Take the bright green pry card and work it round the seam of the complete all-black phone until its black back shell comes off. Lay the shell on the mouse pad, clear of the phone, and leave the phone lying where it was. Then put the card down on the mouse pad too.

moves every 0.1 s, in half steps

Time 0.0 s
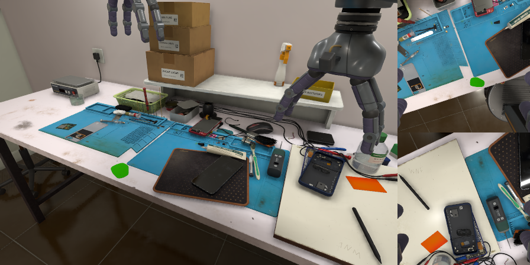C530 R565555349500600500432500574151t522413676i522587676m478587676r478413676e574505242 L457517411500600500568500427151t522588676i522412676m478412676r478588676e382475339

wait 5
R500500500
hold
hold
L501498498
hold
Rt500498499i500503499m500503499r500497499
Rt500490494i500510495m500510495r500490495 L500500500
Rt500479487i500520489m500520489r500480489
Rt500478483i500524485m500524485r500476485
Rt500483486i500519487m500519487r500481487
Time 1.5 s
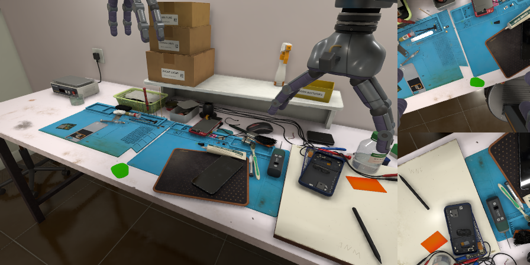C530 R565555349500600500432500574151t522390661i522609664m478609664r478391664e574505242 L457517411500600500568500427151t522588676i522412676m478412676r478588676e383474339

Ri500511492m500511492r500489492
Rt500497497
hold
Rt500503503i500499500m500499500r500501500
R498500499500498500500t500512510i500490505m500490505r500510505 L499504497500498500500
R496504500498492499500t500513511i500487508m500487508r500513508 L495510491501494498500
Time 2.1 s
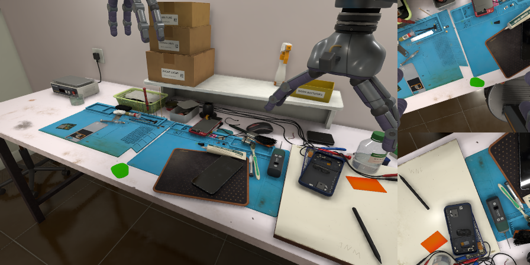C530 R565555349500600500432500573151t522389660i522612660m478612660r478388660e574505242 L457518411500600500568500427151t522588676i522412676m478412676r478588676e382475339

R493508501497488501500t500511509i500487508m500487508r500513508 L492516489501492498500
R488510501497484501500t500510507i500490507m500490507r500510507 L492522489499490497500
R488512503496480500500t500509506i500487509m500487509r500513509 L490528484499486497500
R485516504494474499500t500509506i500488508m500488508r500512508 L486538478499480497500
R480518504494472499500t500508505i500486506m500486506r500514506 L484544474498478495500
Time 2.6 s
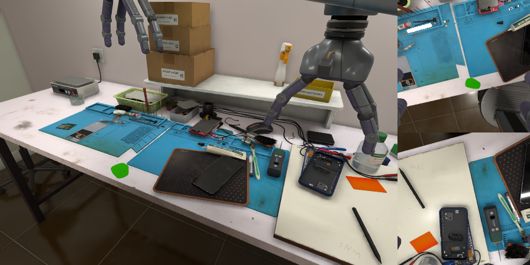C530 R562558350500600496420503559151t522407673i522593673m478593673r478406673e572507245 L454525407503600500577498436151t522588676i522412676m478412676r478588676e375482338

R480518504496472500500t500508503i500485503m500485503r500515503 L482546473498478495500e459544489
R483518503496472500500t500508501i500487501m500487501r500513501 L483544472498478495500e464530483
R484516501496472500500t500506500i500489500m500489500r500511500 L485542471499478497500e466524479
R484516501496474500500t500505500i500489500m500489500r500511500 L486544473499478497500e467516475
R482516505494472499500t500507500i500489500m500489500r500511500 L483548472498476495500e468498465
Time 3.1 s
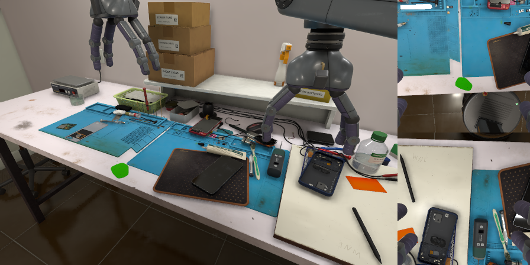C530 R557563351502600491407505536135t522419676i522573676m478573676r478427676e569509249 L450538399508600501589494455151t522588676i522412676m478412676r478588676e364491333

R480520506494470499500t500510500i500489500m500489500r500511500 L479550470498474495500
R479520503494470499500t500511500i500489500m500489500r500511500 L479550470498474495500
R480520504494468499500t500510500i500489500m500489500r500511500 L480552468498474495500
R480520504496468500500t500509500i500489500m500489500r500511500 L482552469498474495500
R479518503496468500500t500509500i500496500m500496500r500504500e489498510 L482552469498474495500
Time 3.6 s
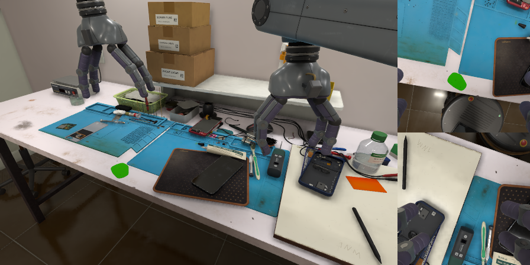C530 R552569352506599486400506505102t522434676i522556676m478556676r478444676e564511254 L445553391513599502597488479151t522588676i522412676m478412676r478588676e356486320

R480518504494468499500t500510500i500496500m500496500r500504500 L482550469499474493500
R480518504494470499500t500510500 L480550468501474494500
R479520503494470499500t500501500i500495500m500495500r500505500 L480552468500474496500
R481520502494468499500t500510500i500480498m500480498r500520498 L482552469498474495500
R480520504494468499500t500503500i500500499m500500499r500500499 L482552469498474495500
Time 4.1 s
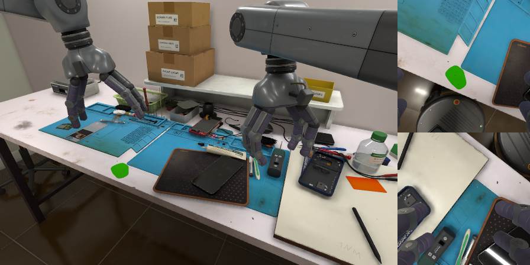C530 R546575353511598483404506474082t522446676i522547676m478547676r478453676e560512258 L440567382517598506598483505151t522588676i522412676m478412676r478588676e352482308

R480520504494468499500i500505500m500505500r500495500 L480550468498474495500
R479520503496468500500 L480550468498476495500
R479520503496470500500 L482552469500476496500
R480520504494470499500 L482552469500474496500
R480520504493468501500e483498512 L480552468498474495500
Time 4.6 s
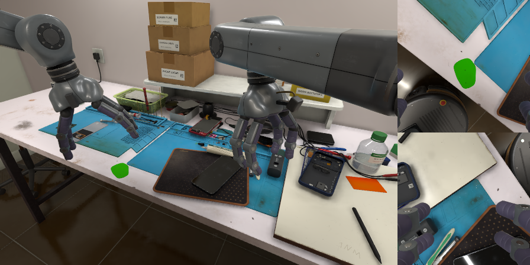C530 R541580354517597481416504446084t522448676i522551676m478551676r478449676e556515261 L435582374520597509593478529151t522588676i522412676m478412676r478588676e350478299

R479520503493468501500e488502507 L481548471499476493500
R480516504496470500500e489504508 L484544472500478496500e499486484
R483516503496476500500 L488536479499482497500
R488514501496482498500 L491528482499486497500
R490506502498486499500 L493518488501490498500
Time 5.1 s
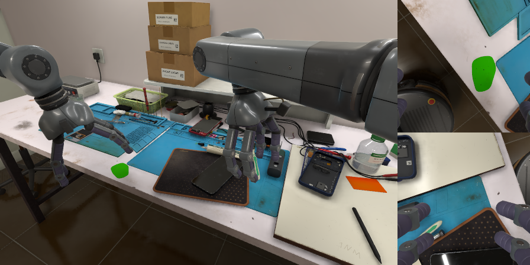C530 R536585355522596481433501426084t522448676i522551676m478551676r478449676e553515263 L431593367523597513584474547151t522588676i522412676m478412676r478588676e350476294

R491506500498488499500 L494514490500492500500
R496504500500492500500 L496508494
hold
L500500500500500500500
hold
R501500498 L500500500
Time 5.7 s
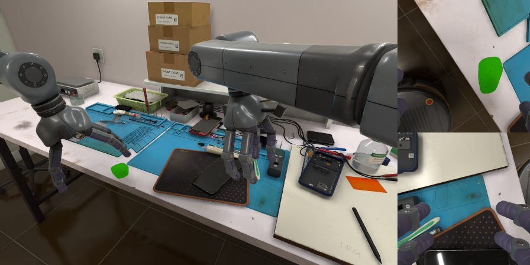C530 R535586355523596482437500422084t522448676i522551676m478551676r478449676e552516264 L430596366523596514582474550151t522588676i522412676m478412676r478588676e351475294

R500502500 L496508498
R499504502 L490518497500502500500
R496510505 L479534497
R493514505 L471548495500504500500
R490518506 L478550496
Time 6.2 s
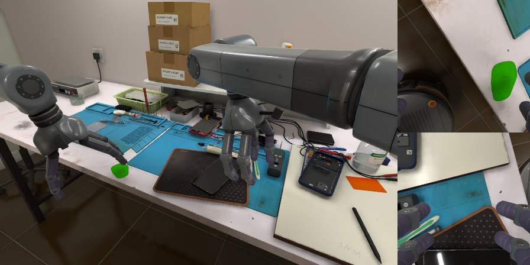C530 R534588356523596482437500422084t522448676i522551676m478551676r478449676e551517264 L425603365523596513583474548151t522588676i522412676m478412676r478588676e350477295

R490520506500502500500 L488544497
R489522508 L496532498
R489522508 L500522500
R489522508 L502512496500488500500
R490522506 L502506492500474500500
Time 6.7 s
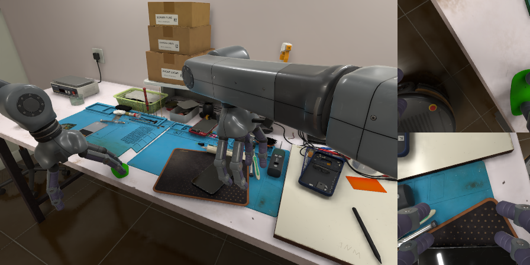C530 R531594358523596481437500423084t522448676i522551676m478551676r478449676e547521267 L424611364524596514582472551151t522589675i522412676m478412676r478589675e351478299

R493520505 L503504493499468502500e518478513
R497518505 L503504493498466504500t500498501r500498501e521476517
R498514504 L503502493498466504500t501497501
R499512502 L503502493496466503500r500497501
R500510500 L503504493496466503500t501496501
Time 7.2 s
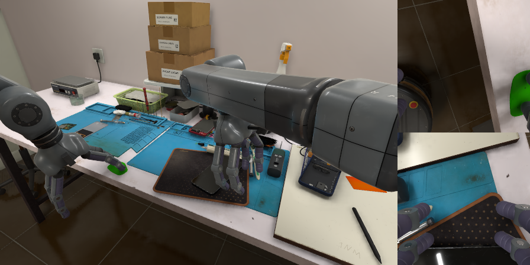C530 R530599359523596481437500423084t522448676i522551676m478551676r478449676e545523268 L425611363519596521562472573151t522589675i522412676m478412676r478589675e356471302

R500508500 L503504490496466503500
R500508500 L503502490496466503500t500496502r500496502
R500508500 L502502492498466504500
R499508502 L500496496496478503500t500496502r500496502
R500506500 L499488497496492503500
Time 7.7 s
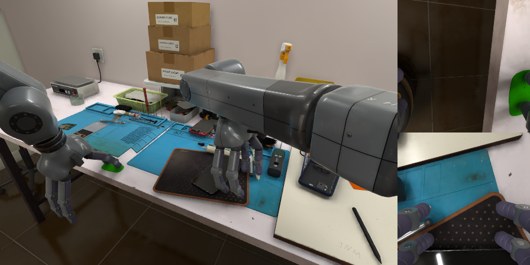C530 R530601359523596481437500423084t522448676i522551676m478552676r478449676e545524268 L426610361512596525540472587151t522588676i522412676m478412676r478588676e360467305

L500478500
R500506500 L502470501t500500499r500500499
L502476501t500502499r500502499
hold
L500500500
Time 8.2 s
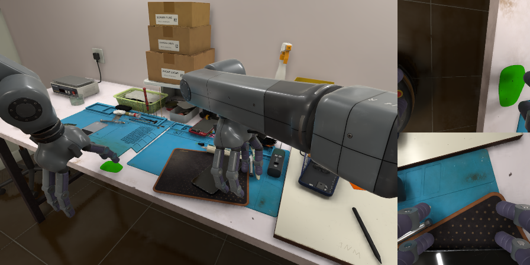C530 R530601359523596482437500423084t522448676i522551676m478552676r478449676e545524268 L426605361511596525539473588151t522587676i522412676m478412676r478587676e360465301

Lt500501500
Lt500497500i500504500m500503500r500497500
R500500500 L500498500t500488500i500512500m500512500r500488500
R498496499r500499501 Li500512500m500512500
R497496501r500499500 L500494500t500491500i500511500m500511500r500490500
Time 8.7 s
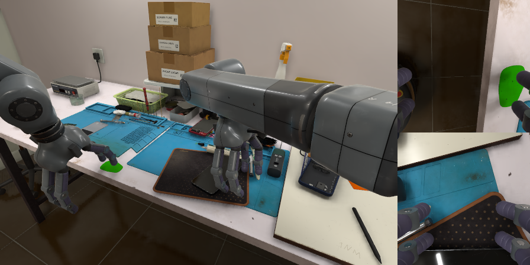C530 R530600359523596481437500423084t522448676i522551676m478552676r478448676e545524268 L426605361511596524539473588132t522576676i522425676m478424676r478576676e360465300

R496496503 L500490500t500494500i500511500m500511500r500489500
R492498503 L500488500t500495500i500511500m500511500r500489500
R489500504500496500500 L502488501t500495500i500511500m500511500r500489500
R487502505501492503500e497492501 L504488506497500501500t500493500i500511500m500511500r500489500
R483502503503490504500r500501500 L504488511495500502500t500492500i500511500m500511500r500489500
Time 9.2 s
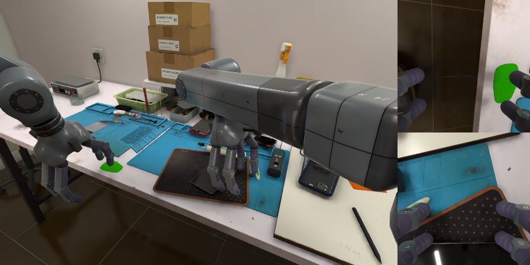C530 R527600360523596483440500420084t522448676i522551676m478552676r478447676e544523268 L426601362510597523539475588106t522566676i522441676m478441676r478559676e360464298

R479500501505488504500r500501500 L506492516495500502500t500492500i500511500m500511500r500489500
R478502500504488506500 L508496520495500502500t500491500i500512500m500511500r500489500
R477502502502488505500r500502500 L507498521494500504500t500491499i500512494m500512494r500489495
R474502503502486505500 L509498522492500503500t500491499i500512488m500512489r500488489
R472502507501486507500 L509500522492500503500t500491500i500513481m500513481r500488483
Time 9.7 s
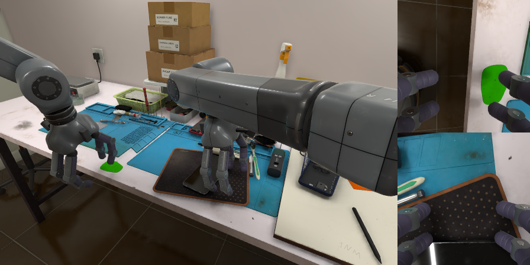C530 R521600361520597489450500414084t522448676i522551676m478552676r478447676e545523268 L428600367508598517540482590072t522552676i522461667m478460668r478540669e359467304

R472502507501488507500 L507500521494500504500t500488494i500510486m500511486r500488485
R472502507504488506500r500503500 L507500521494500504500t500488489i500503492m500503492r500496492
R472502507504488506500 L509500522494500504500t500489484i500502497m500503497r500497496
R474502508501488507500 L509500522494500504500t500489487i500502499m500498499r500502499
R472504507501488507500 L509500522492500503500t500491498i500508497m500506497r500494496
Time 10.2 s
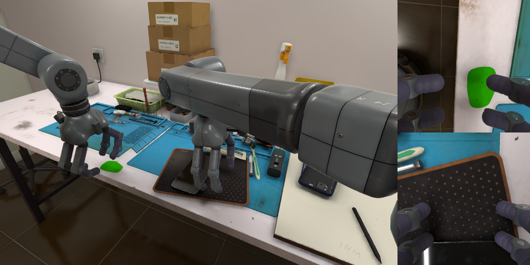C530 R513601363515599493460499408084t522448676i522551676m478552676r478448676e544524268 L431601373504599510540489591044t522533659i522469656m478468656r478532656e360472313

R472504507501488507500 L509500522492500503500t500504505i500501500m500501500r500498500
R472502507502488505500 L508500520494500504500t500502499r500499500
R474502508504488506500 L508500520494500504500t500499493m500499501
R474502508503488508500r500502501 L507500519495500502500t500496495i500505499m500506498r500494498
R475502506501488507500 L507500517495500502500t500491496i500514494m500515494r500486494
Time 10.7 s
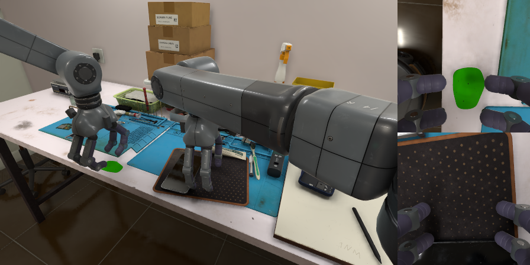C530 R505601365509600497470499404084t522448676i522551676m478552676r478449676e543526269 L433601378502600503541497591039t522531657i522473655m478473655r478527655e362477320

R473502505502488505500 L505500513496500503500t500499499i500500501m500501500r500499500
R475502506502488505500 L504500511497500501500i500494502m500494502r500506502
R480502506502490505500 L503498508497500501500
R485502504501494503500 L504498506
R490502502501496503500r500501500e496496505 L503500504499500502500m500498501r500502501
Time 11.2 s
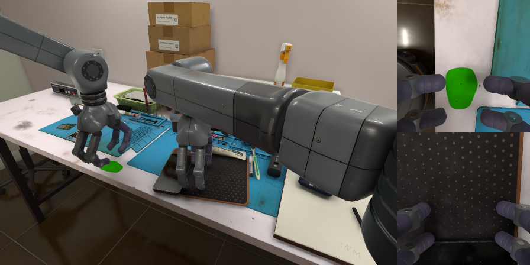C530 R500602367505600499479500402084t522448676i522551676m478552676r478449676e541527269 L434601381500600500541500591041t522531656i522470656m478470655r478530655e362480324

hold
hold
Rr500500499
hold
hold
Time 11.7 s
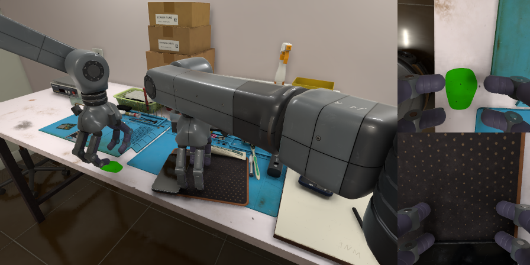C530 R499602367505600499479500402084t522448676i522551676m478552676r478450676e541526269 L434601381500600500541500591042t522531656i522470656m478470656r478531656e363480324

Rr500499500
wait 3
R503490499 L500502500
R503480499 L501506498500502500500
R503480499 L502514496500504500500
R498482499 L500520496500504500500e497514505
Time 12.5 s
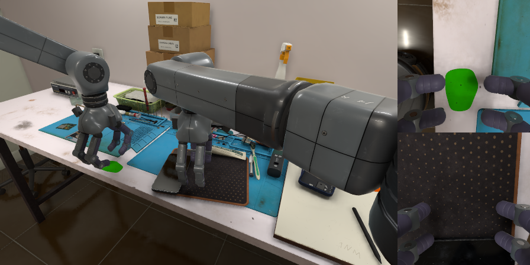C530 R500599367505600499479500402084t522448676i522551676m478552676r478449676e542525269 L434602380500600500542500591042t522531656i522470656m478470656r478531656e363481325

R488486503501500507500 L499522497500504500500
R477492507503500517500 L501522498500504500500
R474498508504500520500 L501520498500504500500
R474502508506500520500 L501514498
R472506507505500522500 L501510498
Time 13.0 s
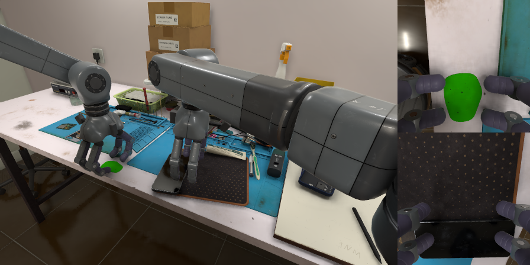C530 R494597369491600502479500402084t522448676i522551676m478552676r478449676e544527268 L434608380500600500545500589042t522531656i522470656m478470656r478531656e363484327

R474510508504500520500 L500510500
R485514504503500512500 L500508500
R495518502 L500506500
R500516500499500497500
R497512501e490496506
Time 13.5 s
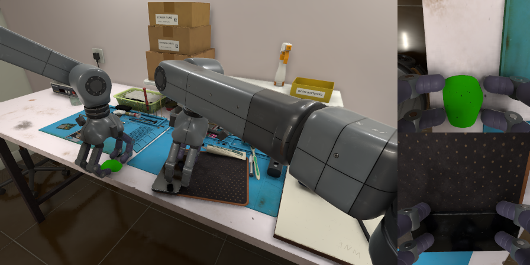C530 R490601370482598504479500402084t522448676i522551676m478552676r478449676e544532267 L434609380500600500545500589041t522530655i522470656m478470656r478530656e363484327

R497506501499500497500e497490501
Re500496500 Lt500500501i500499500
hold
hold
hold
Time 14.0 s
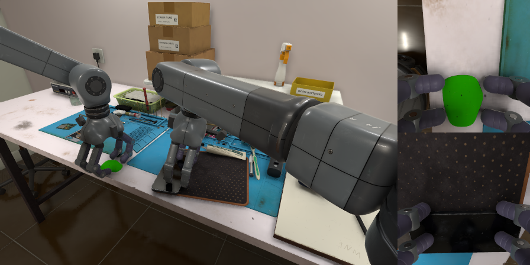C530 R489601370483598503479500402084t522448676i522551676m478551676r478449676e543530268 L434609380500600501545500589042t522530655i522469656m478470656r478530656e363484327

Lt500501501
hold
Lt500496501i500504500m500504500r500496500
Rr500500501 Lt500488501i500512500m500512500r500488500
L498504499
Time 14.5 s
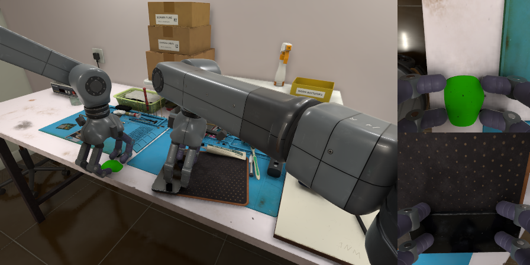C530 R489601370483598503479500402084t522448676i522551676m478551676r478449676e543530268 L434609380500600501545499589033t522525656i522473656m478474656r478526656e363484327

Lt500501499i500501499m500502499r500498499
Lt500500497i500502498m500505497r500496497
Rr500499500 L500504500t500499498i500501499m500506497r500495497
hold
hold
Li500502500
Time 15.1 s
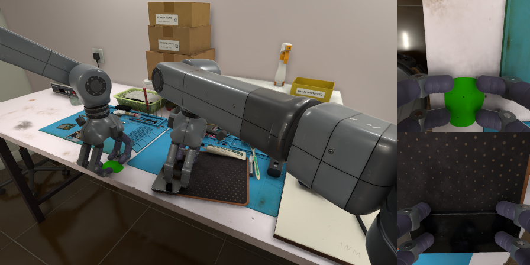C530 R489601370483598504479500402084t522448676i522551676m478552676r478449676e543530268 L434609380500600500545500589022t522522655i522481654m478475656r478523655e363484328

Lt500498499m500507498r500494498
hold
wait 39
Rr500500499
hold
hold
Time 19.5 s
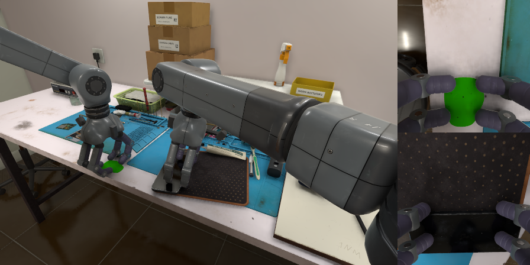C530 R489601370483598503479500402084t522448676i522551676m478552676r478448675e543530268 L434609380500600500545500589021t522522655i522482654m478475656r478523656e363484328

L500500500t500500499i500498501m500505499r500496499
R502502501r500500501 L500496500t500505501i500492502m500499500r500502500
Lt500509501i500488502m500494500r500507500
Lt500509501i500488501m500493499r500509500
Li500490501m500492500r500509500
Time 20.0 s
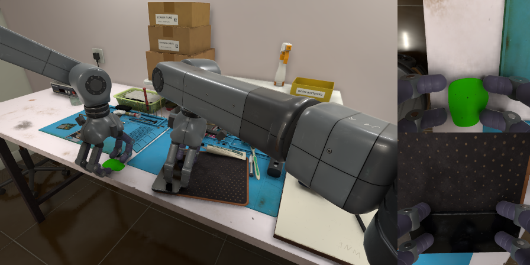C530 R489601370483598503479500402084t522448676i522551676m478552676r478449676e543530268 L434609380500600500545500589041t522531656i522470656m478470656r478530656e363484327

L500504500i500496500m500497500r500506500
L500506500r500502500
Li500501500r500499500
hold
hold
Lt500498501i500502500m500502500r500498500
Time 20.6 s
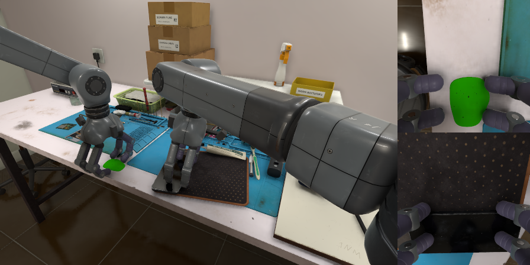C530 R489601370483598503479500402084t522448676i522551676m478552676r478448676e543530268 L434609380500600501545500589044t522531655i522468656m478468656r478532656e363484327

Lt500489501i500510500m500511500r500490500
Lt500489501i500512500m500512500r500488500
Lt500491500i500511500m500510500r500489500
Lt500503499i500501499m500501499r500499499
Lt500501498i500503498m500505497r500495497
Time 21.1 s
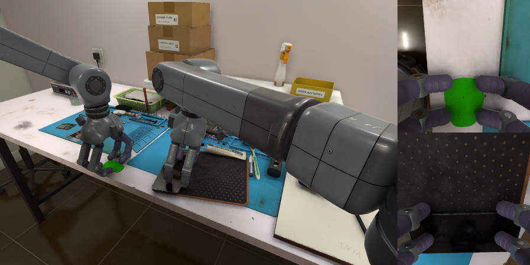C530 R489601370483598503479500402084t522448676i522551676m478552676r478448676e543530268 L434609380500600500545500589025t522523656i522478655m478476656r478525656e363484327

Rm500501501 Li500503498m500506497r500494497
Rr500500501
Lt500498499
Lr500493498
Li500504499
Lm500507498
hold
Rm500500499r500499500
hold
Rr500499499
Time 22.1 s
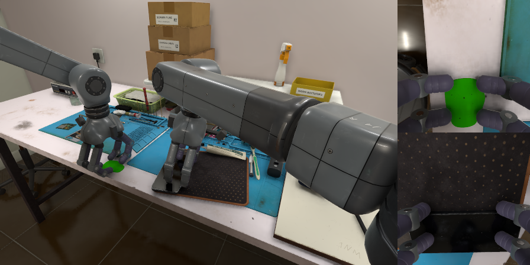C530 R489601370483598504479500402084t522448676i522551676m478552676r478448676e543530268 L434609380500600500545500589024t522523655i522479655m478477656r478525656e363484327

hold
hold
L500496500
L500488500
L500480500r500492498
Rm500500501 L503478499500498500500
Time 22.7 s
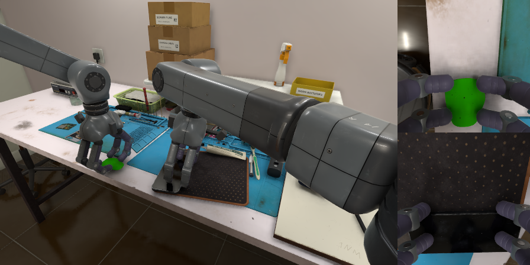C530 R489601370483598503479500402084t522448676i522551676m478552676r478448675e543530268 L434606380500600500545500589024t522523655i522479655m478477656r478525656e363483326

Rr500500501 L520482496500494500500
L539486492500488500500t500498499
L554494490500482500500
L562502487500480500500
L564504487500480500500
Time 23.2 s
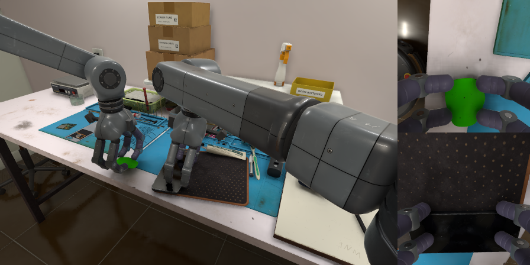C530 R489601370483598503479500402084t522448676i522551676m478552676r478448676e543530268 L447604377500600500531500595024t522522655i522479655m478477656r478525657e365487331

L563504488500480500500
L556506489500484500500
L546508491500490500500
L532508493501494498500
L520506494
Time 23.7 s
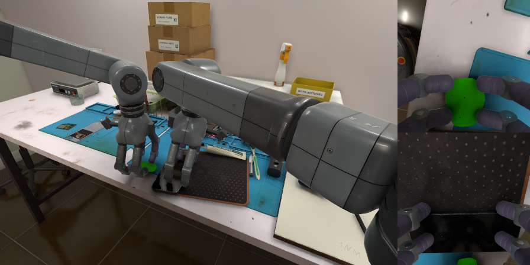C530 R489601370483598503479500402084t522448676i522551676m478552676r478449676e543530268 L459606375500600500520500598024t522522655i522479655m478477656r478525657e368498339

Rm500500499 L511504496
hold
hold
hold
R500504500499500497500 L504500500
R498506499 L512502499
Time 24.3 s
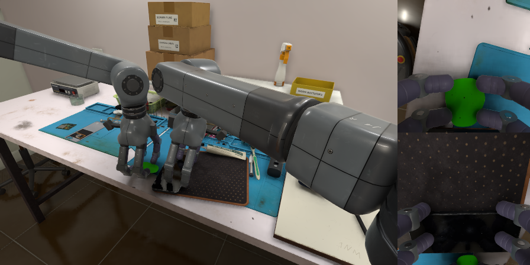C530 R489601370484599504479500402084t522448676i522551676m478552675r478449676e543530268 L460606375501600500520500598024t522522655i522479655m478477656r478525657e368500340

R498508499497500496500m500500501 L512502499
R498510499498500495500 L509500500
L507500499499500502500
L508500497
hold
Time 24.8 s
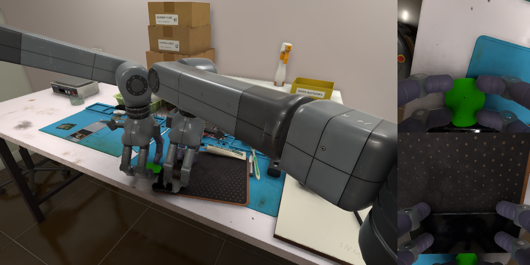C530 R489601370486599503479501402084t522448676i522551676m478551675r478448676e542530269 L462606375500600500520500598024t522522655i522479655m478477656r478525657e369504341

hold
R497512501 L508500502
R496512500499500497500 L508500506
L507500508
L508498511
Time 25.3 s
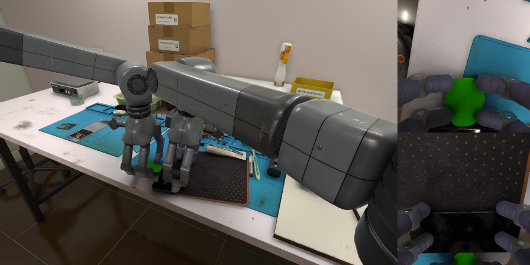C530 R489601370487599503479500402084t522448676i522551676m478552676r478448676e542530269 L463606376500600500521500598023t522522655i522479655m478477657r478525657e369505342

L508498511
L506498510
L506498510
Rm500500502 L508498511
R500514500r500501500 L508500511
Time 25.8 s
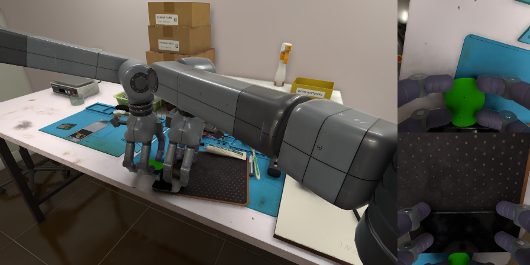C530 R489601370487599503479500402084t522448676i522551676m478551676r478448676e542530269 L463606378500600500521500598023t522522655i522479655m478477657r478525657e369508343

L508500511
R498514499m500501501 L506498510
L506498510
L506500510
L506500510
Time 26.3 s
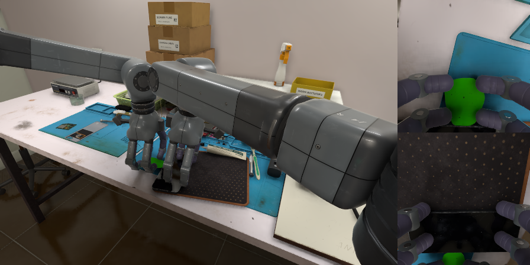C530 R489601370486599503479500402084t522448676i522551676m478551676r478448676e541530269 L464606380500600500521500598024t522522655i522479655m478477657r478524657e370510343

Rt500501500 L506502512
L506500514
hold
hold
Rm500502501
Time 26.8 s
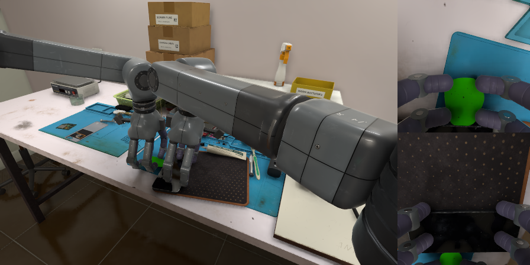C530 R489601370486599503479500402084t522448676i522551676m478551676r478448676e541530269 L465606381500600500521500598024t522521655i522479656m478476657r478524656e370512344

hold
R498512499500498500500t500501499
R498508499504498511500 L505500503
R498504499506500520500 L507500499
R496502498504500515500t499501500m500503500 L510500498
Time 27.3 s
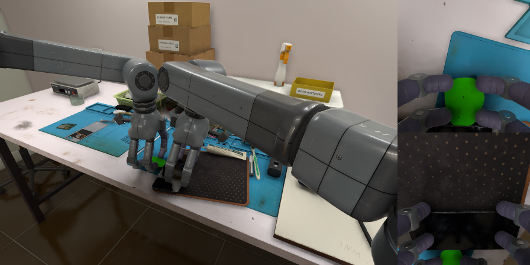C530 R489601370479598505479500402084t523449675i522552676m478552677r478449676e545532267 L465606381500600500521500598024t522521655i522479656m478476657r478524656e370512344

R495502497503498508500m500501499 L512500497499500497500
R492500498504496511500m500499499 L511500496499500488500
R494500499503496517500r500499500 L509498495496500480500
R494500499504498520500t498500501 L511494496495500478500
R492500498506498520500 L511494496495498478500
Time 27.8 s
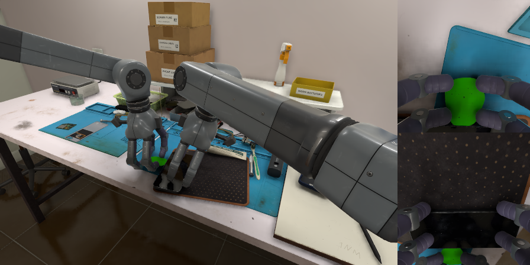C530 R491601370467594507478500402084t523449676i522552676m478552676r478448676e549535264 L466606381513599497521500598023t522522655i522479655m478477657r478524657e368504341

R492500498506496520500 L511496496495498478500
R492500498506496520500t497500500 L512494497495500478500
R492500498506496520500 L512492497497500483500
R492500498506496520500 L512494497497500488500
hold
